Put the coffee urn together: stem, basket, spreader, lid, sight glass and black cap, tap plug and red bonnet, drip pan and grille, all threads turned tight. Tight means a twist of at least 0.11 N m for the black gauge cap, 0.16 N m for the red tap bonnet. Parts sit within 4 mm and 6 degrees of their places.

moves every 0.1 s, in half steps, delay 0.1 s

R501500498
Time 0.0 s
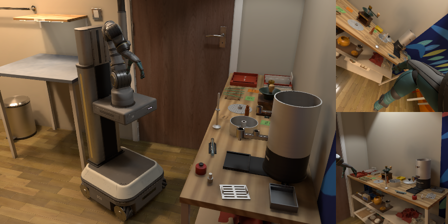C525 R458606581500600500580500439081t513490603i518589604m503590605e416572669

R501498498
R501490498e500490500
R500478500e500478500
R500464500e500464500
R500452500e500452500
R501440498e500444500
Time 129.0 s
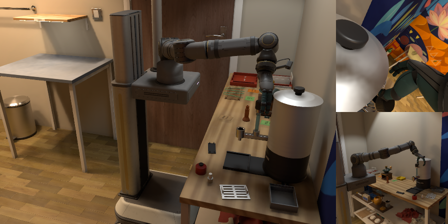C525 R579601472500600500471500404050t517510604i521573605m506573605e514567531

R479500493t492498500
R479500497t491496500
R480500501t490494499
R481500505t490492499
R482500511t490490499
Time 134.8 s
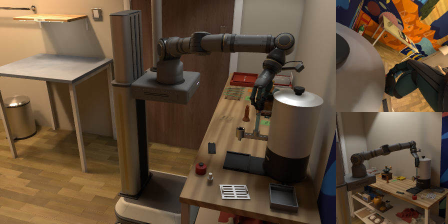C525 R579601482500600500418500442021t508524604i522556605m506558605e531562539

Rt504508498i498496499m499495498
Rt499500500i500501500m500501500
Rt499499500
Rt499498500i500501500m500501500
Rt500498500i500502500m500502500
Rt500495500i500504500m500504500
Rt503493500i499507500m500506500
Rt504494501i498505500m500503500
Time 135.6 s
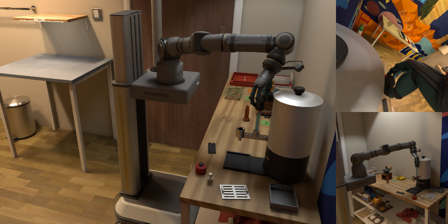C525 R578601482500600500418500443029t507520604i522560605m506562605e531562539

Ri498502500
R500500500500498500500t503499500
R502498499500468500500e462472490
R501498498500430500500t501500500
R500500500500396500500
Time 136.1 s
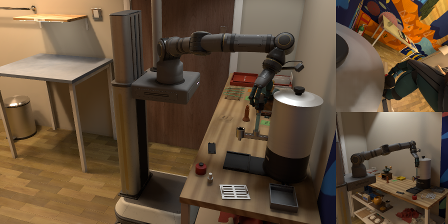C525 R579601482500600500422500437038t512514604i520565605m506565606e527559538

R497502503500376500500
R497500505500394500500
R499500504500430500500
R501498504
Rt500501500i500499500m500498500
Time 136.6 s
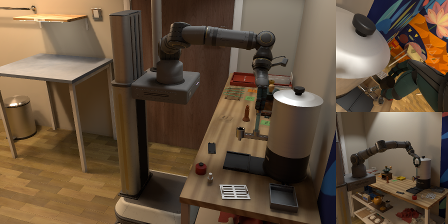C525 R578601482500600500472500404038t512514605i520565605m506565606e509552535

Rt500505500i500495500m500494500
Ri500495500
Rt500505500i500495500m500494500
Rt500504500i500495500m500499500
Rt500504500i500495500
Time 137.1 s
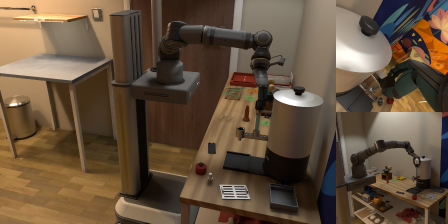C525 R578601482500600500478500403028t512519605i520559605m506560606e508552535

Rt500505500i500499500
Rt500502499i500498499m500497499
Rt501510497i499493498m499492497
Rt502519494i498488497m499488496
R501500502500502500500
R500500500500530500500t501516496i499491498m500492498
R500500500500568500500t501516495m500492497
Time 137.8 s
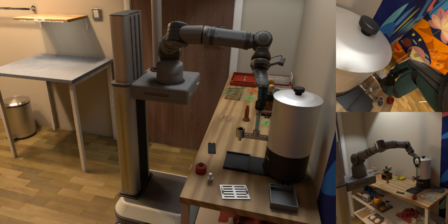C525 R578601482500600500477500403022t513522604i520557605m505558605e508552535

R500500500500602500500t502518494i498489497m500491497
R500500500500620500500t504521493m500489496
R499500502501608502500t507522492i498489496
R497500505501574502500t511523492m499488495
Rt514523493
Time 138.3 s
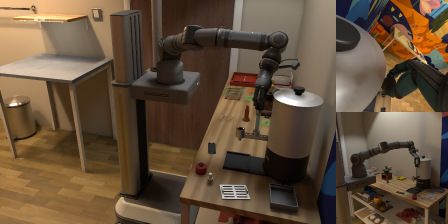C525 R579601481501600501425501434020t503523603i521555605m506559605e529558539

R499498504t516522493
Rt516521493i496488497
hold
Rt517521492i496487496
Rt507512497i498493498m500494498
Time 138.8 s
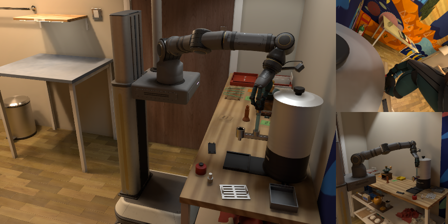C525 R579601482500600500418500442021t507524604i522556605m505558605e532559540

Rt496501500i501500500m500499500
Rt496500500i500501500m500501500
Rt497499500i500502500m500501500
Rt499499499i500502499m500502499
Rt499498499i500502499m500502499
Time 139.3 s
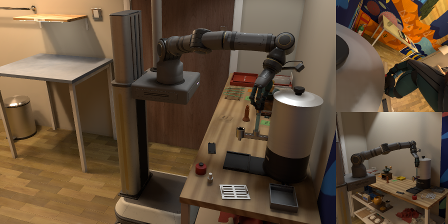C525 R578601482500600500418500443025t505522604i523559605m506561605e532560540

Rt502492500i499507500m500506500
Rt505493501i499507500m500505501
Rt506495501i498504501m500502501
Ri498501500
R500490500t503499500i499499500
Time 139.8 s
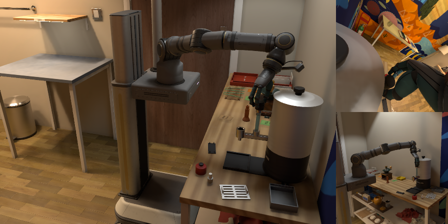C525 R578601482500600500418500443038t510515604i521566605m506565605e532560540

R500474500
R485456492500496500500t501504500i500495500m500495500
R459446478498488501500
R427462460500480500500t501503500i500499500m500498499
R405496447500476500500t501510498i499496499m500495498
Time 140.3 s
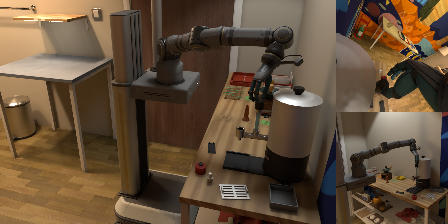C525 R574594479500600500421500439031t513518604i520561605m506561605e527555539

R398538443500476500500t500501500i500499500m500498500
R400572444500478500500t501509498i499494499m500495499
R407594446500480500500t500497501i500500501m500501501
R414606449500482500500
R420614451500482500500
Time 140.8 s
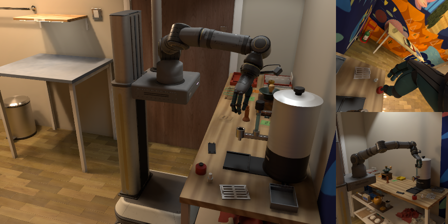C525 R556606469500600500430500428024t513521604i520559606m506558605e507554534

R423618454500482500500
R428622457500482500500
R431624459500482500500
R438626461500482500500
R443628466500482500500
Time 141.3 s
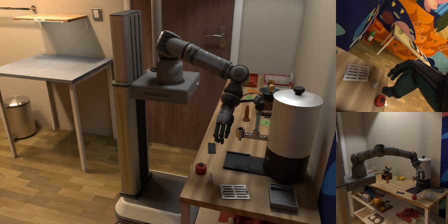C525 R542629460500600500439500421027t513520604i520559606m506559605e497562531

R453622471499484498500
R463606479499486498500
R475582486500490500500
R488558493
R495536497e498524499
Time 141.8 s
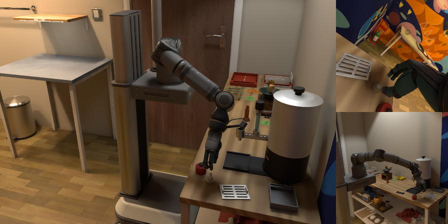C525 R535648456500600500446500416027t513520604i520559606m506559605e495569529

R500522500
R500512500
hold
hold
hold
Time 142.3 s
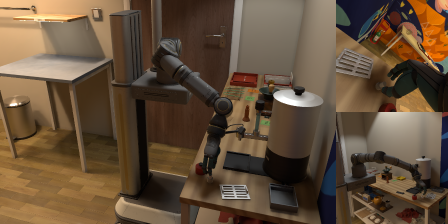C525 R535652456500600500447500415027t513520604i520559606m506559605e495573529

R502500499
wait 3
R501514502
R501528502499500498500t500503500i500496500m500497500
R501538502i500497499m500498499
R500538500t500507499i500495499m500497499
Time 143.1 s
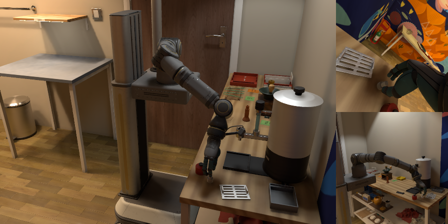C525 R535655456500600500447500415023t513521604i520557606m506557605e495575529

R500528500t499500500i500498500m499500500
Rt500503499i500497500m500498500
Rt500499500i500501500m500499500
Rt500502500i500499500
Rt500505499i500497499m500498499
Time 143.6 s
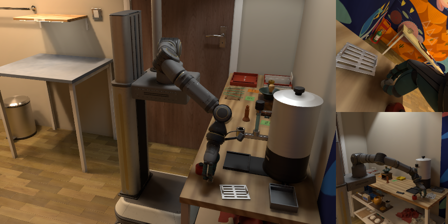C525 R535659456501600500447500415018t513524604i520554605m505556605e496577529

Rt500503500i500495500m500496500
Rt500502501m500497501
Rt500501501i500497501m500497501
Rt500503500i500496500m500496500
Rt500505500i500495500m500495500
